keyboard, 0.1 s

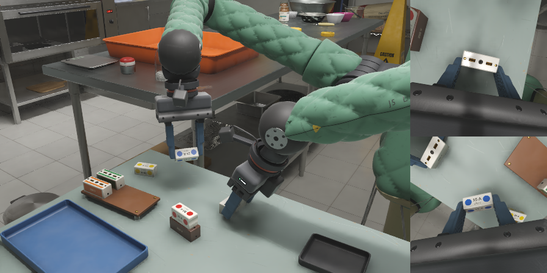R -44 364 715, 3 99 -13, -97 0 -24, 49. L 64 435 620, -32 91 27, 64 0 77, 59. Camera 1304, 0 42 91, 100 1 0

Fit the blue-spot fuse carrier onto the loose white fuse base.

R> d4 s3 k3 q2 l1 x10 L> x10
